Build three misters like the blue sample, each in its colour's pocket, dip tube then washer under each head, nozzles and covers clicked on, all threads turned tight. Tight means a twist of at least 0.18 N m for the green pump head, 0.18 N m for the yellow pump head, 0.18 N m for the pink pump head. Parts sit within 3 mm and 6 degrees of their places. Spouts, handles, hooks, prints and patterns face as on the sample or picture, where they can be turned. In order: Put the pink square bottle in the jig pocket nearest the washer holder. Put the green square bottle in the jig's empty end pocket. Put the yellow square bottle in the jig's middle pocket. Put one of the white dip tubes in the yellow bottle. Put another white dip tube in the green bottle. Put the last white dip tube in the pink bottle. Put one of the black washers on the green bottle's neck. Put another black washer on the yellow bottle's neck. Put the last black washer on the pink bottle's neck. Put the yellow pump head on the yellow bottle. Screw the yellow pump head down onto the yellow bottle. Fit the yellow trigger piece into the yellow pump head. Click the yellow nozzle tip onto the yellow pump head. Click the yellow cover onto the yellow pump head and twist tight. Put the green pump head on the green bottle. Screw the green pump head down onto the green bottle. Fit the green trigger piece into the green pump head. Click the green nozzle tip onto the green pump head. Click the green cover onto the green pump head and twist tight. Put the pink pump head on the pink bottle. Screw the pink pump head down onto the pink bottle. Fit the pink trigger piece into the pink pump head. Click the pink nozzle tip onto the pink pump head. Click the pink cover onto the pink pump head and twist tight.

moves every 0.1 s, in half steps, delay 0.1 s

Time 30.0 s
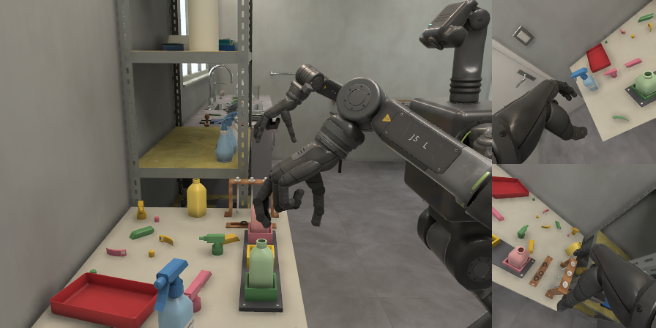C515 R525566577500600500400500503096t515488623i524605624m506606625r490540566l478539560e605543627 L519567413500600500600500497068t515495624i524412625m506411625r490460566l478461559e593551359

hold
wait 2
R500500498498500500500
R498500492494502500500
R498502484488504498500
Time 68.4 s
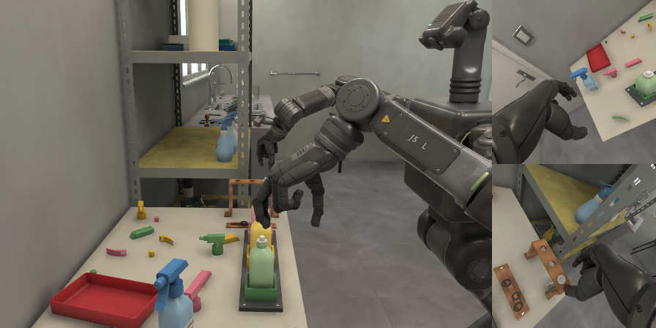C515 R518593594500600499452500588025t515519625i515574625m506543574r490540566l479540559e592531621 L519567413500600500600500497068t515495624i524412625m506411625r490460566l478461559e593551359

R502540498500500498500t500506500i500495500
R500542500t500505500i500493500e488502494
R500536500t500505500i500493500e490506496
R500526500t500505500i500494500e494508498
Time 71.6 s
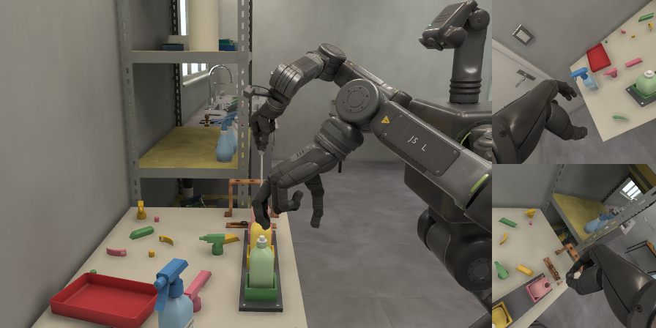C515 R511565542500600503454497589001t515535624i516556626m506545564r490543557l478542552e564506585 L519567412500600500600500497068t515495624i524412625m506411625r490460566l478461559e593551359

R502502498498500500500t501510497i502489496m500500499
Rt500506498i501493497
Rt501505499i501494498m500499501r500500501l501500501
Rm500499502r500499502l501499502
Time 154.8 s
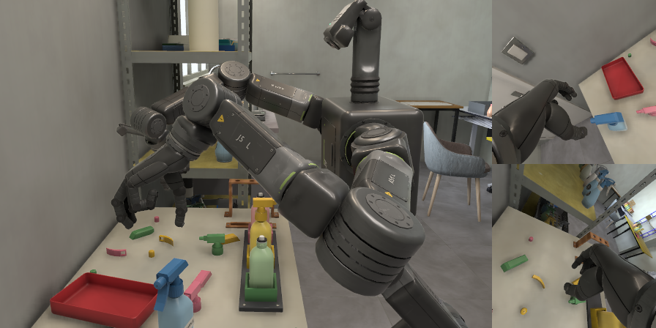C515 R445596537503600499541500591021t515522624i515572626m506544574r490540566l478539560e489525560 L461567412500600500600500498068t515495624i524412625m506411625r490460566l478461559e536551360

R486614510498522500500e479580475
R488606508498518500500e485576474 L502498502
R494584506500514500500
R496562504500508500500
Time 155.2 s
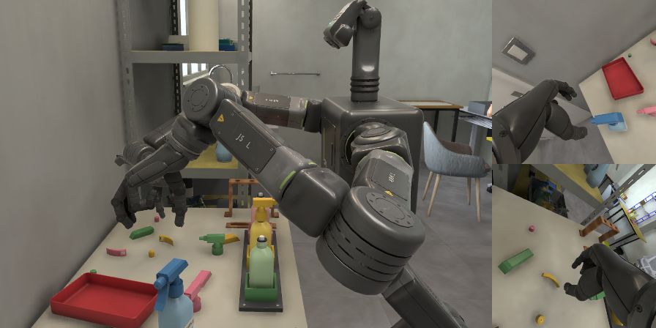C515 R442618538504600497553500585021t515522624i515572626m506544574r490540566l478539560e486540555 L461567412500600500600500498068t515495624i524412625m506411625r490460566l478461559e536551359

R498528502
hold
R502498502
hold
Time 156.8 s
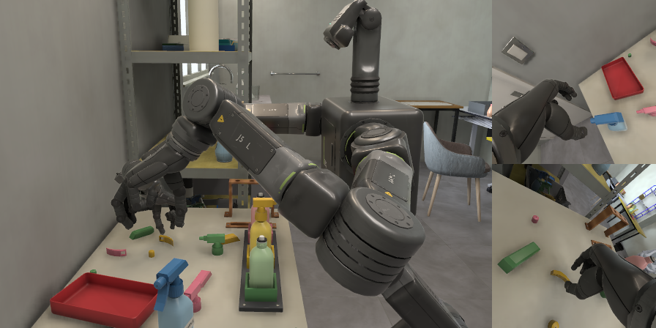C515 R441629539504600497555500583013t515526624i515565625m506544574r490540566l478539560e485548554 L461567412500600500600500498068t515495624i524412625m506411625r490460566l478461559e536551359

R502538502i500496500
R502528502t500504500i500495500
R502514502t500504500i500496500
Rt500504500i501495500
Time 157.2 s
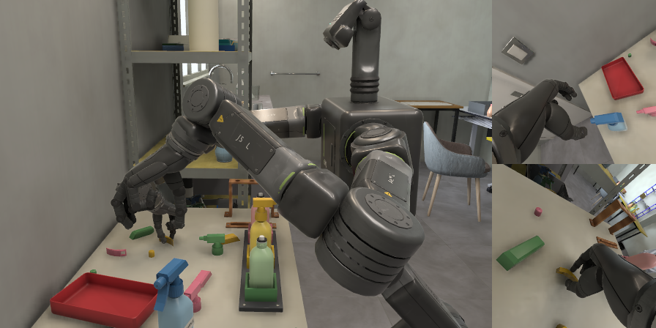C515 R441636539504600497555500583006t515531624i516560625m506544574r490540566l478539560e485553553 L461567412500600500600500498068t515495624i524412625m506411625r490460566l478461559e536551359

R502498502t500504500i501495500
Rt500504500i501495500
Rt500504500i500495500
Rt500504500i500495500
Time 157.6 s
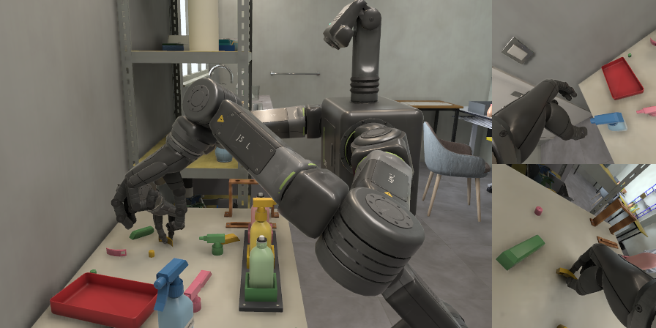C515 R441636539504600497555500583000t515535624i516555626m506544574r490540566l478539560e485553553 L461567412500600500600500498068t515495624i524412625m506411625r490460566l478461559e536551359

Rt500501499i500498499
Rt500506498i501494497m500500498r500500499l501500499
Rt501510497i502490496m500500497r500500497l501500497
Rt501511497i502490496m500500497
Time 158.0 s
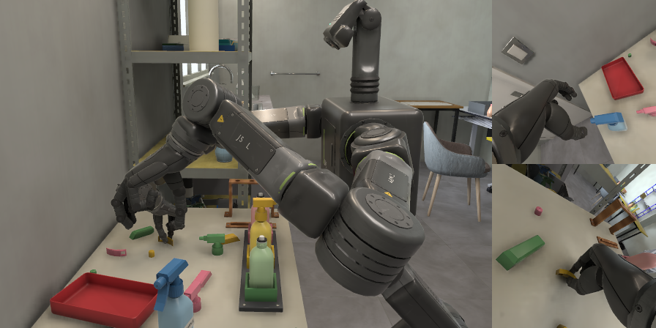C515 R441636539504600497555500583000t515536624i516553625m506544573r490540565l479539558e485553553 L461567412500600500600500498068t515495624i524412625m506411625r490460566l478461559e536551360

Ri502489496m500500497r500500497l501500497
Rt501511497m500500497r500500497
Rm500500497r500500497l500500498
Rm500500497r500500497l500500498
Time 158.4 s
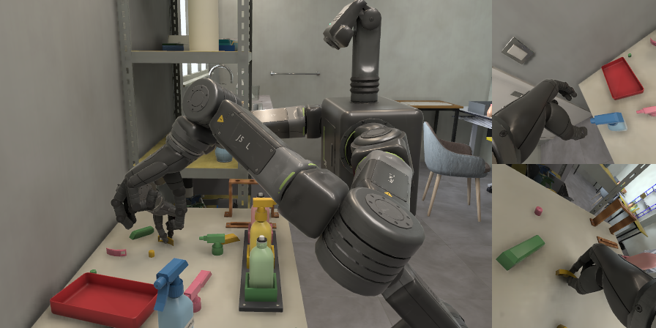C515 R441636539504600497555500583000t515537624i517553625m506544569r490540561l479540555e485553553 L461567412500600500600500498068t515495624i524412625m506411625r490460566l478461559e536551360

R502496502
R502484502m500500497r500501497l500501498
R502468502
R502442502m500500497l500501498
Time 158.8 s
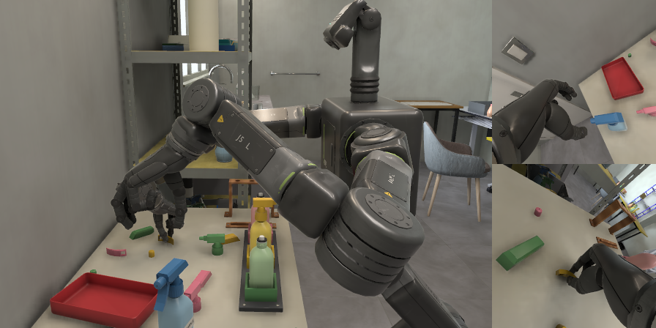C515 R441633539504600497555500583000t515537624i517553625m506544565r490541558l479540553e485551554 L461567412500600500600500498068t515495624i524412625m506411625r490460566l478461559e536551360

R502420500m500501498r499501499
R500398502e502436518
R502390502e504428512
R502404502t502510496m500500499r500501499l500501499e508440512
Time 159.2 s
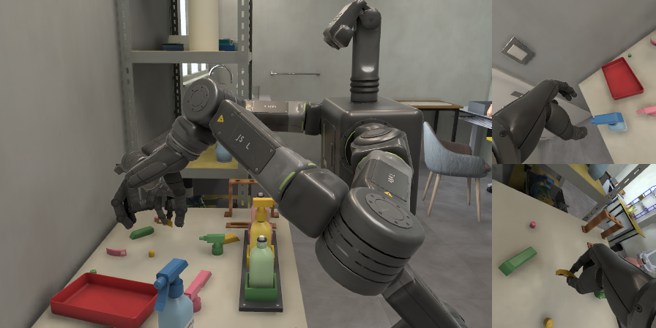C515 R441618539504600497555500583000t515537624i517553625m506545563r490541557l478541552e486543557 L461567413500600500600500498068t515495624i524412625m506411625r490460566l478461559e536551359

R504430502
R502462502
hold
hold
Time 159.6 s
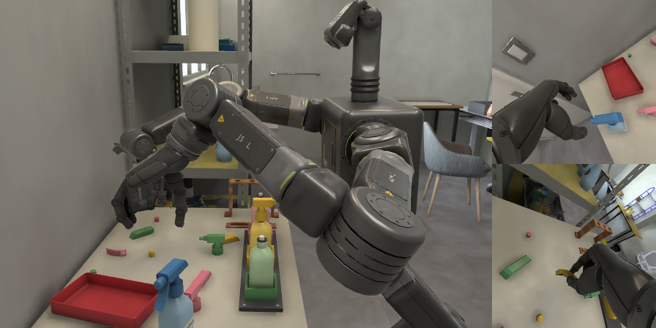C515 R441605539504600497555500583000t515536624i517553625m506545563r490542556l478542551e487534559 L461567412500600500600500498068t515495624i524412625m506411625r490460566l478461559e536550359

hold
hold
B497498500
B489493500
B478485500
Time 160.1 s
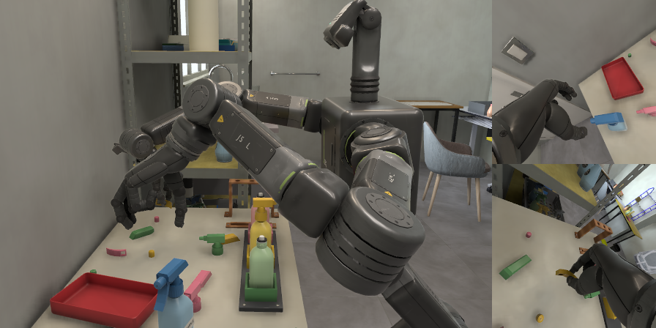C515 R441606539504600497555500583000t515536624i517553625m506545563r490542556l478542551e488534560 L462568413500600501600500498068t515495624i524412625m506411625r490460566l478461559e537550360

B466477500
B457471501
B451467501
B448465501
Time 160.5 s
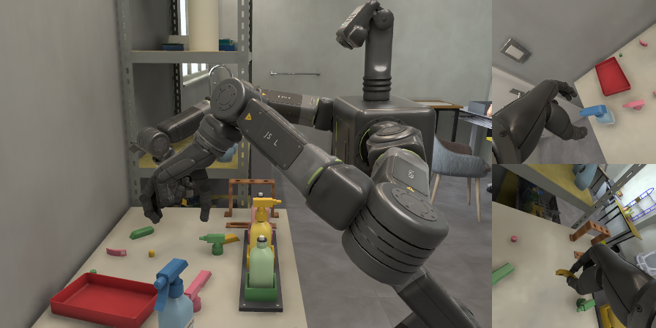C515 R457605549504600497555500583000t515536624i517553625m506545563r490542556l478542551e505533572 L477567423500600500600500498068t515495624i524412625m506411625r490460566l478461559e554550371

B447464500
B451467500
R500500500 B457471500
B465477501
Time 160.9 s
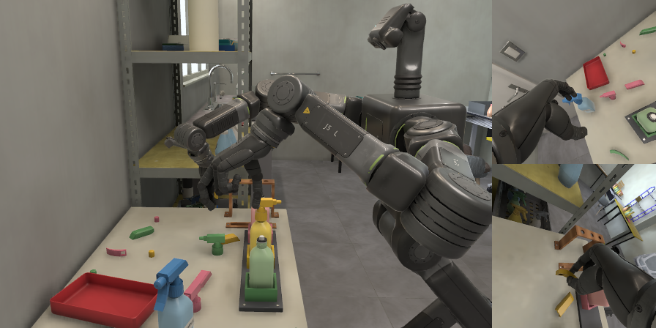C515 R479605563504600497555500583000t515536624i517553625m506545563r490542556l478542551e526534584 L499567436500600500600500498068t515495624i524412625m506411625r490460566l478461559e575550384

B475483501
B487491500
hold
hold
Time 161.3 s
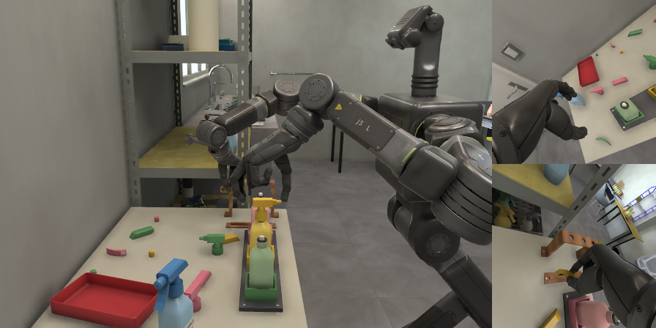C515 R488605569504600497555501583000t515536624i517553625m506545563r490542556l478542551e533534588 L509566442499600500600501498068t515495624i524412625m506411625r490460566l478461559e583550389

hold
hold
hold
hold
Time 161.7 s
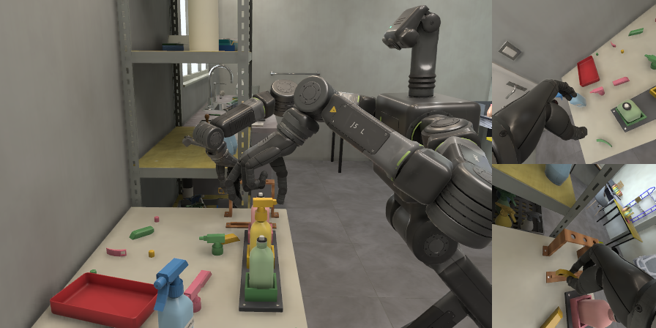C515 R486606568505600497555500583000t515536624i517553625m506545563r490542556l478542551e533534588 L507568441500600501600500498068t515495624i524412625m506411625r490460566l478461559e582550389

hold
hold
Rt503511497r500501500
hold
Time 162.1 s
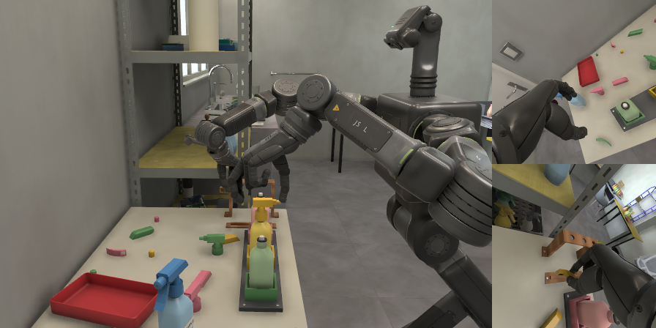C515 R487606568504600497555500583000t515536624i517553625m506545563r490542556l478542551e533534588 L508567442500600500600500498068t515495624i524412625m506411625r490460566l478461559e582550389

hold
R506484498
R510464490
R516432482500498502500
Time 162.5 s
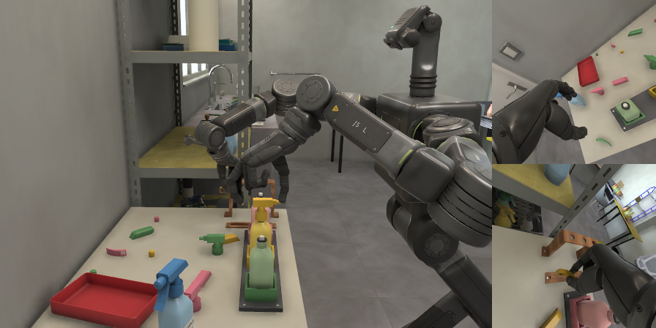C515 R487604567504600497555500583000t516536624i517553625m506545563r490543556l478542551e533532588 L508567442500600500600500498068t515495624i524412625m506411625r490460566l478461559e582550389

R519402474500494506500
R523382471500480518500e528410517
R525378473501460536500e545384529
R526384481499442552500e565372546
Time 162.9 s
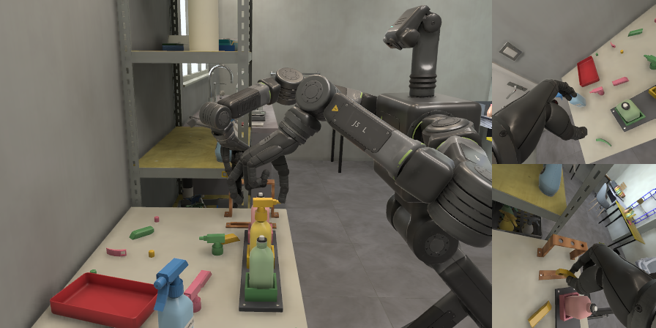C515 R490588563499600498550503587000t516536624i517553625m506545563r490543556l478542551e536522590 L508567442500600500600500498068t515495624i524412625m506411625r490460566l478461559e582550389

R526390485494432562500e582384572
R526398487484428562500e583426602
R524406489475426561500
R522414489467426557500
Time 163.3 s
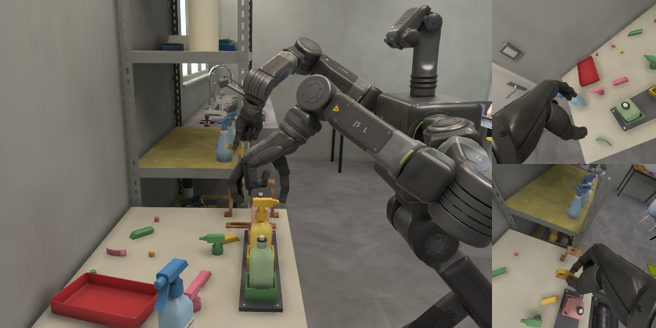C515 R494563558460590481498520598000t516536624i517553625m506545563r490543556l478542551e554499611 L508567442500600501600500498068t515495624i524412625m506411625r490460566l478461559e582550389

R526418485459426555500
R531426477453426549500
R539436469447426543500e581584624
R547462457443426535500e569598602
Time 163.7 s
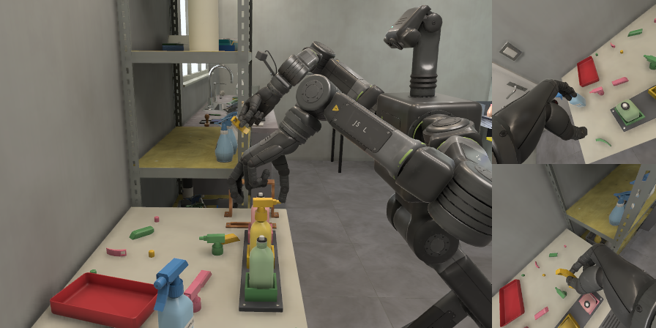C515 R499547552453560436442534574000t516536624i517553625m506545563r490543556l478542551e571509637 L508567442500600500600500498068t515495624i524412625m506411625r490460566l478461559e582550389

R555496443439426528500e550604579
R558534433438428520500
R560566429442434511500
R558586431454450503500
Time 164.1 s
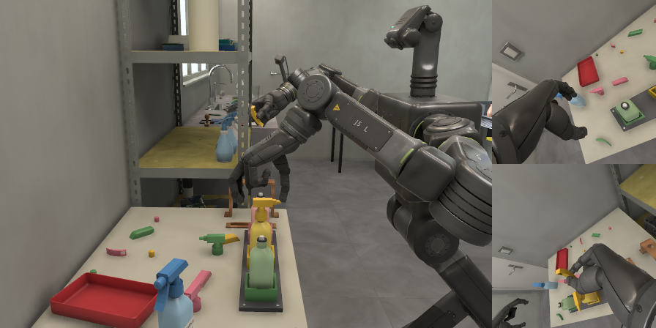C515 R511545539486521403411540521000t516536624i517553625m506545563r490543556l478542551e577529649 L508567442500600500600500498068t515495624i524412625m506411625r490460566l478461559e583550389

R554592437474472499500
R549588443
R547590445
R547600441500500500500
